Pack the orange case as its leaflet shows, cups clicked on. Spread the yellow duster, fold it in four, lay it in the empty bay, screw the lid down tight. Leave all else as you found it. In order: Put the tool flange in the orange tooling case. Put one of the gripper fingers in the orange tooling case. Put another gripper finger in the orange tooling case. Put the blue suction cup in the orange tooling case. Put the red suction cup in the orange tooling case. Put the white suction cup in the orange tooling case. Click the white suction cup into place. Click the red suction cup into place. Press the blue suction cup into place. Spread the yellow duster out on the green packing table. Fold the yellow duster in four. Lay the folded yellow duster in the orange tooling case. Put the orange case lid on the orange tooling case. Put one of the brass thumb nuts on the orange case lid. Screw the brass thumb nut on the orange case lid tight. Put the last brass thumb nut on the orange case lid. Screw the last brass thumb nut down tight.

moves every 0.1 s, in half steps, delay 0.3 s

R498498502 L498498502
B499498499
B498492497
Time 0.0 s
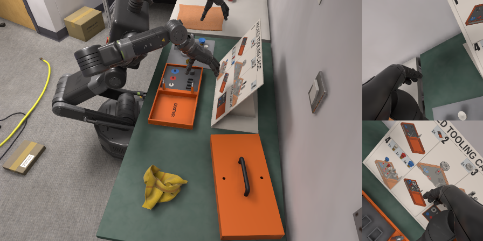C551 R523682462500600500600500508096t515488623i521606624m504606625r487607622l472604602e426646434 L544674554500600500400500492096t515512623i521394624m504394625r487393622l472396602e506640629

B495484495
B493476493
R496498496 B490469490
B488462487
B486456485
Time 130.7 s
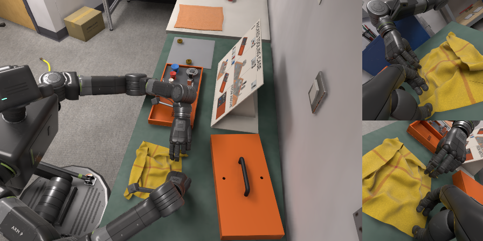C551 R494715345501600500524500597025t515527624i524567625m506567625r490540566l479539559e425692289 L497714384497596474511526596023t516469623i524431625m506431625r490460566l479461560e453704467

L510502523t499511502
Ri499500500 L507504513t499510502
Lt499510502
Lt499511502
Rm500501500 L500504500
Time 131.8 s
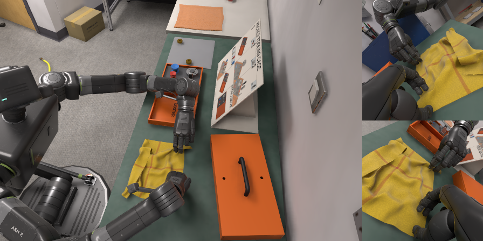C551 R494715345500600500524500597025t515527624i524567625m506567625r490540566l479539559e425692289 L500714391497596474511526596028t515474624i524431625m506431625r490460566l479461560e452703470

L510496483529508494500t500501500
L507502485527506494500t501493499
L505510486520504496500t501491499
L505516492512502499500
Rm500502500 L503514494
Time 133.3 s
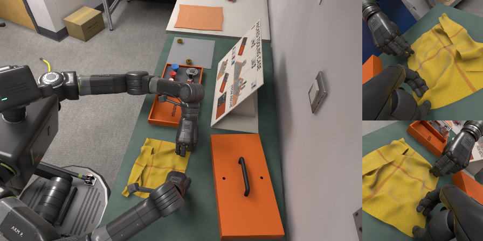C551 R494715345500600500524500597025t515527624i524566625m506567625r490540566l479539559e425692289 L503715389500600499518501598013t516464622i523436624m506437623r490460562l479461556e456694459

Rt500505499i500496499m500497499r500500497 Lt500497500m500503500r500499497l500499498
Ri500497500m500497500r500500497l500500498 Li500503500
Rt500503500i500497500m500497500r500500497l500500498 Lt500497500i500503500m500502500l500499499
Ri500497500l500500498 Lt500497499i500503500m500502499r500499499l500499499
Rt500504499i500496499m500497499r500501498l500501498 Lt500496499i500504500m500503500
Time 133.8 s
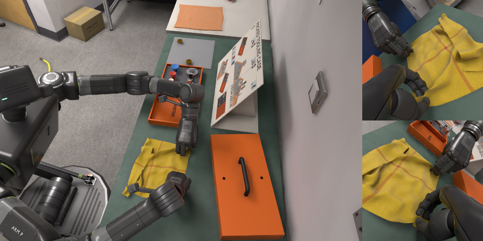C551 R494715345501600500524500597001t516542621i523558624m506559623r490540560l479540555e425692289 L503716389500600499518501598003t516459621i523440623m506442623r490459557l479460552e456695459

Rt500505498i499496499m500496499r500501498l500501498 Lr499499499l500499499
R501500488i499496499 L498498498m500503499r499498499
R501490488r499501499l500501499 L498490498502498500500t500495499i499504499m500504499
R501474488m499496499 L498474498502494500500t500494498i499504499
R501456488i500496499r500502499 L500458498500492498500i499504499e501474506
R500500498500500500500 L500498498500500500500t501494498i500505499m499504499e500500502
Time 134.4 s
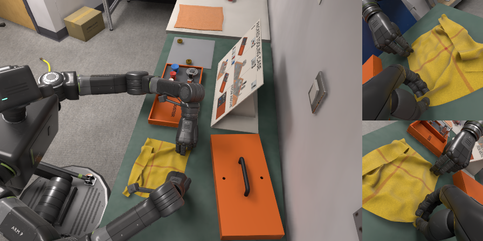C551 R494715345500600500524500597000t516542622i523557624m506557624r490541557l478541551e425692289 L502715389500600499517501598000t516458622i523442624m506444623r490457556l478458551e456694459

Rt501506498
Ri499495498 Lt501493498
Rm500496498 L500500498m500505498
Rt500507498 Li499505498
Ri499496499r499500500 Lt501492497
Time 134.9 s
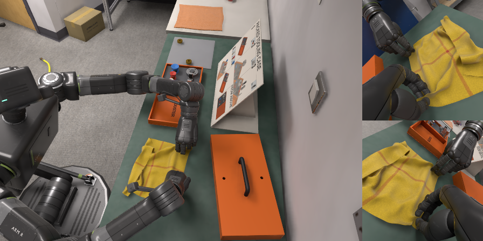C551 R493714345499600500524500597000t516541622i523556624m506556624r490543556l478542551e425691290 L502713389500600499516501599000t516458622i524443625m506445624r490457556l478458551e457694459

hold
B499504500
Ri499494498 B499515498
B500529497
Rm500495498 B500536496
B500531497
B499516499
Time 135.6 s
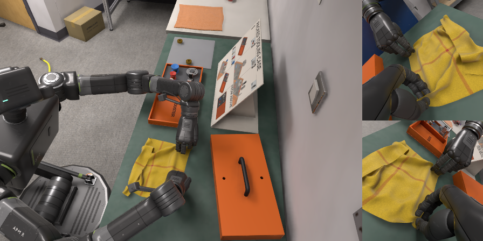C551 R494715346499600501524500597000t516542622i523556625m506557624r490543556l478542551e426691292 L503714390499600500516500599000t516458622i524443625m506445624r490457556l478458551e457694461

Rt501508497
hold
hold
R499498506
hold
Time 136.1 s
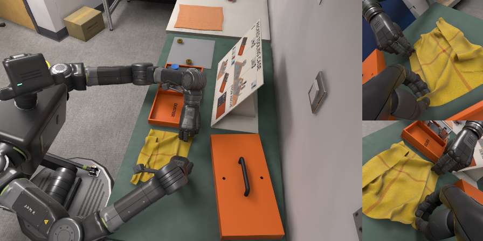C551 R496715358499600500525501597000t516541622i523556625m506556624r490543556l478542551e427691302 L505714402499600499517501599000t516458622i524443625m506445624r490457556l478458551e459694473

hold
hold
hold
hold
hold
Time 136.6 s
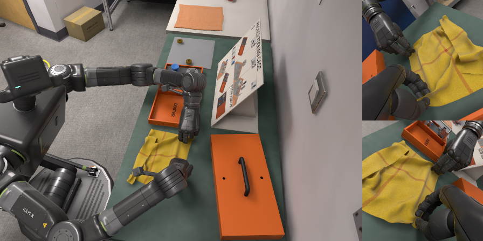C551 R496715357499600500525500597000t516541622i523556625m506556624r490543556l478542551e427691302 L505714401500600500517500599000t516458622i524443625m506445624r490457556l478458551e459694472

R498492502 L498492502
R496478502500500498500e503498516 L496478502500500498500e495494486
R494460501e498488528 L494460501e488482475
R494446501e495472538 L494444499e481464468
R494438499498500498500e497460540 L494438499500500498500e481452464
R496444500e495456540 L498444500e481448466
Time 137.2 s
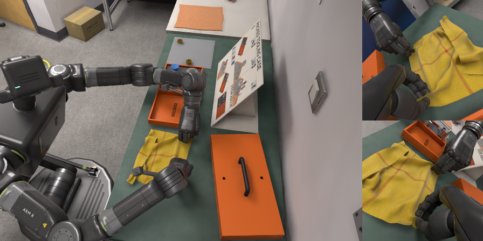C551 R496712357500600500525500597000t516541622i523556625m506556624r490543556l478542551e426690304 L505711401500600500517500599000t516458622i524443625m506445624r490457556l478458551e458692471

R498448500e493452538 L498450500e481446470
R500456500e493448536 L498454500e480444474
R500456500e493448534 L498454500e480442474
R498458500500500500500e491448531 L500456502e480442474
R498456502e493446534 L498458502e480442472
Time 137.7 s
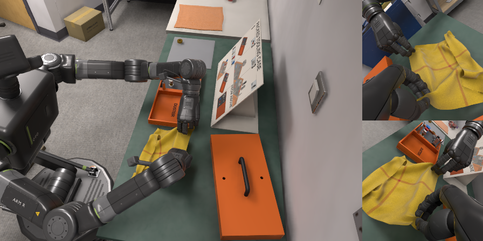C551 R495699357501600500525500597000t516541622i523556625m506556624r490543556l478542551e425682311 L504698401501600499517500599000t516458622i524443625m506445624r490457556l478458551e454682465

R498456500e493442536 L498456500e480438472
R498456500e493440536 L498456500500500500500e481434470
R498460500500500502500e495440538 L500458500e481434468
R500466500e495444538 L500468500e481438466
R500480500e497458534 L500480500502500502500e485452471
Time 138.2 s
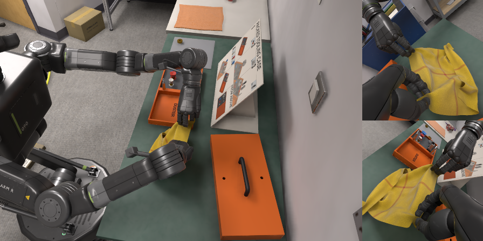C551 R495687357501600500525500597000t516541622i523556625m506556624r490543556l478542551e422666320 L504686401501600499517500599000t516458622i524443625m506445624r490457556l478458551e448664458

R500494500e500482524 L498494502e492474479
R498502500 Le497494488
R498498502500500500500
L498494500
hold
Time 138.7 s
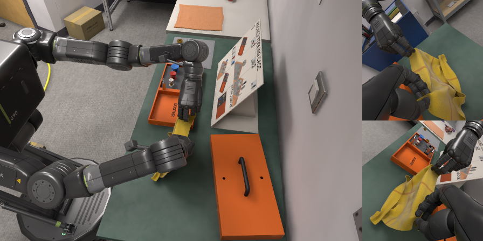C551 R496682357499600500525500597000t516541622i523556625m506556624r490543556l478542551e421658326 L505681401499600500517500599000t516458622i524443625m506445624r490457556l478458551e445656453

hold
hold
R480484494500502500500 L480482496498498500500
R461468489500504500500e484518458 L459466492498494500500e500528528
R433446482500506500500e472522433 L431448486500490500500e500528550
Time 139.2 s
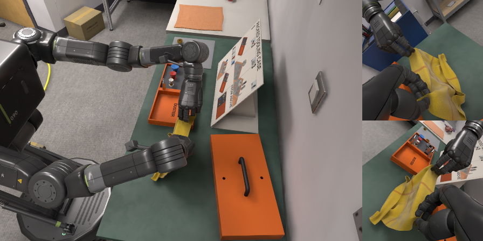C551 R496682357499600500525500597000t516541622i523556625m506556624r490543556l478542551e421658326 L505681401500600500517500599000t516458622i524443625m506445624r490457556l478458551e445656452

R413434480500506500500e466518429 L411438482500490500500e497518554
R404426477500508500500e464512433 L401430479500488500500e496512542
R404424477500508500500e462496432 L401430479500488500500
R406426478500508500500e458478428 L403430479500488502500
R405428480500506500500e454466428 L403432481500488502500e502480518
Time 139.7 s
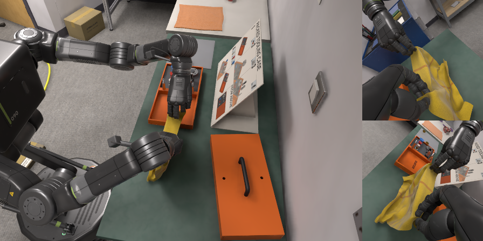C551 R482672353500600500529500596000t516541622i523556625m506556624r490543556l478542551e414663311 L491671398501600500511500599000t516458622i524443625m506445624r490457556l478458551e445662463

R400434491500506502500e454462432 L400436491500490502500e502472528
R395442503e457470444 L395444503e502466540
R390446514 L390448514e499472536
R392454519e463480463 L392456519e499470538
R404474520e459482460 L404476520e495476540
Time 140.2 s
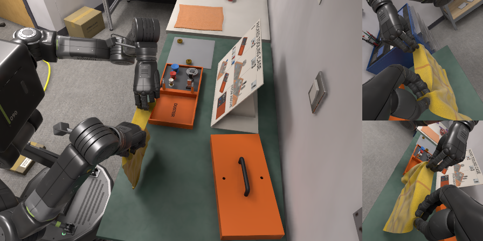C551 R459655349501600499535500594000t516541622i523556625m506557624r490543556l478542551e402657294 L467655394501600500502500600000t516458622i524443625m506445625r490457556l478458551e445658469

R420504515e459498464 L422504517e495496536
R451546510 L451546512
R477580506 L478580504
R500598502502500500500 L502598500500498500500
R518594498 L518594498
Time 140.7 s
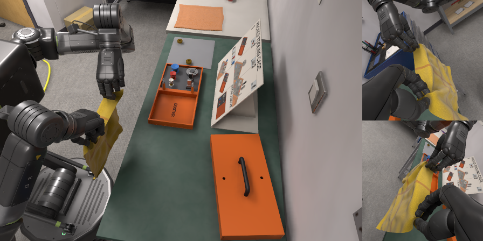C551 R436651352501600499535501594000t516541622i523556625m506557624r490543556l478542551e393655285 L444650397501600500501500600000t516458622i524443625m506445625r490457556l478458551e444656478

R543584494500500496500 L543584496498500498500
R567574490499500494500 L565574490498500496500
R581570487499500494500e516538523 L581570487499500494500
R586570483499500494500 L586568485499500492500
R586566483499500494500 L588568486499500492500
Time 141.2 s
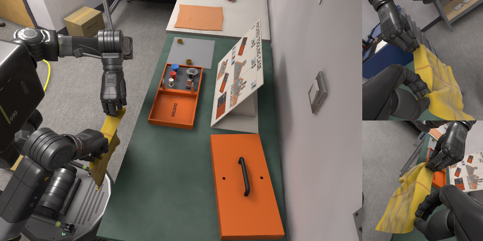C551 R440673352502600500535500594000t516541622i523556625m506557624r490543556l478542551e388668284 L449673396501600499501501600000t516458622i524443625m506445625r490457556l478458551e440670483

R586564483499500492500 L586564485499500492500
R586560485499500492500 L586560485499500492500
R586556485497500490500 L588554486499500492500
R588548486497500490500 L588550486499500490500
R588546484497500490500 L588548486497500490500
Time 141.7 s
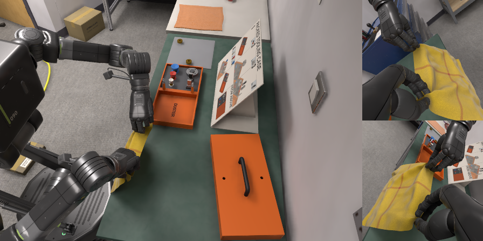C551 R460689348505600499535499594000t516541622i523556625m506557624r490543556l478542551e392674290 L468689393506600499501501600000t516458622i524443625m506445625r490457556l478458551e439676480

R588544484499500490500 L588546484497500490500
R586544483497502490500 L586544485497500490500
R582542485497502490500 L582540485499500490500
R577538487497500490500 L577538487499500490500
R567530490499500492500 L567528488499498490500
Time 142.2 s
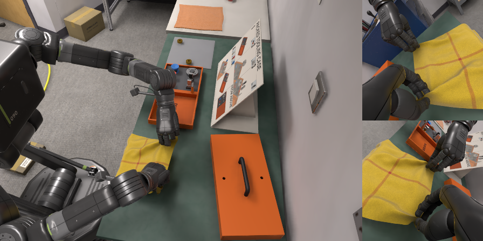C551 R482702344512599498534498594000t516541622i523556625m506557624r490543556l478542551e400677299 L490702389512599497501503600000t516458622i524443625m506445625r490457556l478458551e440677470

R557522491499500492500 L557522491499498492500
R543514494 L543514494499500494500
R529508494499500494500 L528508496498500496500
R514502497 L514504497
hold
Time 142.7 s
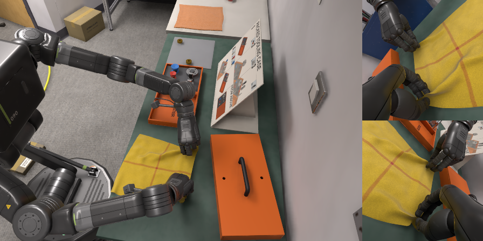C551 R501712341518598497534497594000t516541622i523556625m506557624r490543556l478542551e410674311 L509712385519598497501503600000t516458622i524443625m506445625r490457556l478458551e442674457

L500496502500500498500
L498496502
hold
hold
R500504500501502510500 L500502502501500510500
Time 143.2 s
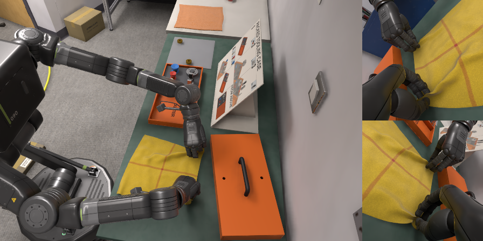C551 R505714340521598496534496594000t516541622i523556625m506557624r490543556l478542551e413672315 L513714384520598496501504600000t516458622i524443625m506445625r490457556l478458551e442672452

R502508500502502520500 L502506502502500518500
R500506500504500520500t500502499i500499499m500500499r500499502l500499501 L502506502504500518500t500498499i499501499m500500499r500501502l500501501
R496502498503500512500t500490501i501508500m500508500r500499504l500499503 L497504506503500512500t499510501i500493500m500492500r500501503l501502505
R494502495t499483502i501513501m500513501r501497507l501497506 L495500508t499517502i500488501m500486501r500502508l500501506
Rt499482502i501514501r500498507l501498507 L495500508t499517502i500487501m500487501r500501505l501502507
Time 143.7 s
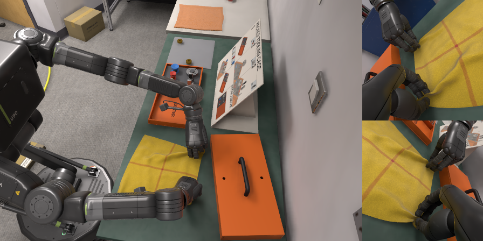C551 R505715340511599498535498594000t516541622i523556624m506557624r490543556l478541551e418666322 L514715385512599497501502600000t516458622i524443625m506444625r490457556l478458551e443666444

R494502497t499485502i500512501r500499505 L497500506t500512501i500489501
R494502495t500488501i500508500m500502500r500500502l500500502 L497500508t500508501i500492501r500500502
R495504493t500490501i500507501r500500502l500500501 L497500508
R495504493t501491501i500503501 L497502508t501504500r500500502
R494504495 L499502508r500500502
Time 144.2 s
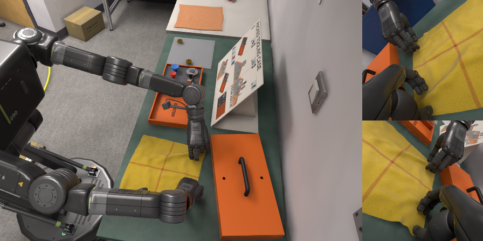C551 R505715339509600499535498594028t515527624i523569625m506570625r490540565l479539559e419664324 L514715386509600498501502600031t515475624i523429625m506430625r490459563l479461559e443664442

R495502493t501501500i500501500m500498499 L499500508t501502500i501500500
R491486491498504498500t501508499i500498499m500496499r500501498l501501498 L495484512500494498500t500501500r500501501
R487468489499510494500t501513498i500495499m500494498r500500497 L493466515499488494500t500493499i500505499m500503499r500500499l500500499
R481442488501518488500t501512498r500500497l501501497 L486442521497482490500t501487498i499507499m500506499r500500497l501500497e502534593
R473424490501526486500t499493501i500501501m500505501r500500502l500500501e449522417 L478424522495476488500t500500501i500502499m500498500r500500501l500500501e498520592
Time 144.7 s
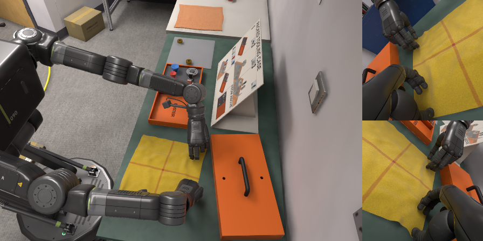C551 R505715337509600498535498594032t515523624i523573625m506569625r490540566l478539560e419664324 L514715387509600498501502600037t515479624i524426626m506430625r490459566l479461559e443664443

R462432497503540492500r500500502 L464432521495462493500i500499500m500496501r500500502
R453454510506552501500r500500502 L455452514494448501500t499507501r500500502l500500502
R448474518507560507500 L449474510495438510500
R448478518507564509500l500500501 L447478509495434512500
R448478520509566509500 L445480509495434512500
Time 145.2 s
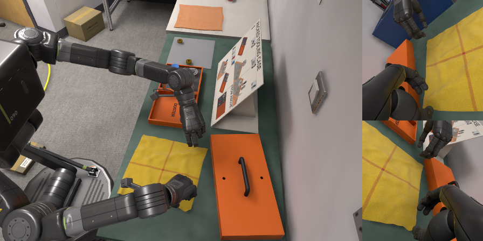C551 R498701335515599495560495580032t515523624i523571626m506571625r490540566l479539559e405672302 L508701392516599499473505596033t515477625i524429625m506429625r490460566l478461560e442673468

R446478519509566509500 L445478511495434512500
R446478519509568509500 L445478511495432512500
R448480518507568509500 L445478511495434512500
R452482518507560509500 L451482512497440510500
R459484514505552507500 L457484510497448510500
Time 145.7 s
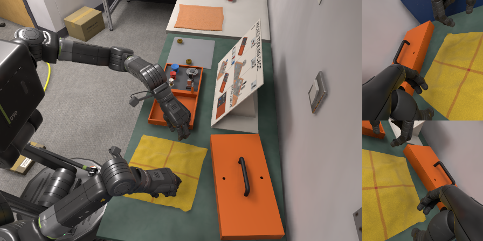C551 R484696339505600497593496535034t515522624i523571626m506571625r490540566l479539560e396675294 L495696395507600501425504566034t515478624i524429625m506429625r490460566l479461560e439676476

R473488510504534504500 L473490506499466506500
hold
L496498500
R500498502500500502500 L498498502500500502500
L498498502
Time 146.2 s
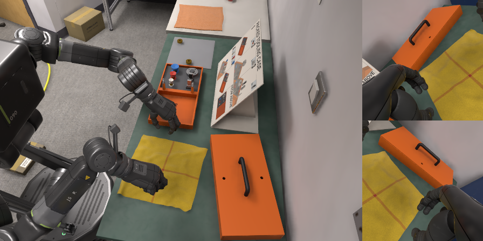C551 R476693342501600500600499499034t515522624i523571626m506571625r490540566l479539560e396676295 L486693396501600500406501535034t515478624i524429625m506429625r490460566l479461560e439677474

R498496502
hold
R498498502
R500510502500504500500 L504510500
R502526502500510500500 L512526499
R504546500500518500500 L522546498500502500500
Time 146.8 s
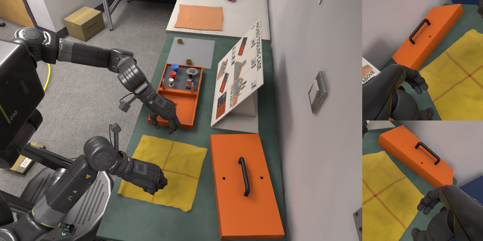C551 R476693342500600500600500499034t515522624i523571626m506571625r490540566l479539560e397676295 L486693397500600500406500535034t515478624i524429625m506429625r490460566l479461560e439677473

R506560501500522500500 L530560497e494518499
R506560503500522500500 L528560496500502500500
R504546502500518500500 L522546498
R502524502 L512524499
R498510500
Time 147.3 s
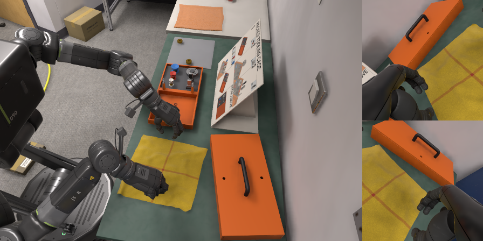C551 R477701342500600500599500489034t515522624i523571626m506571625r490540566l479539560e396680296 L490701396500600500407500536034t515478624i524429625m506429625r490460566l479461560e438680473

R498500502
hold
hold
R500508502500502500500 L498512500
R500522502 L498524500
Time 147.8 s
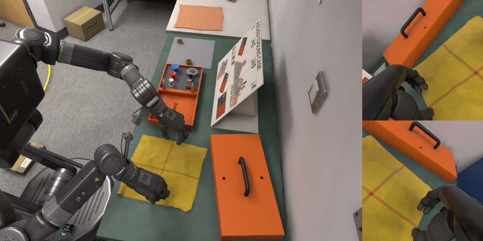C551 R478708342499600500598501481034t515522624i523571626m506571625r490540566l479539560e396683298 L494708395500600500407500536034t515478624i524429625m506429625r490460566l479461560e438682473

R500532502 L498534500
R500532502e492508499 L500532500
R500526502 L500526502
R498516500 L498518502
R498508500
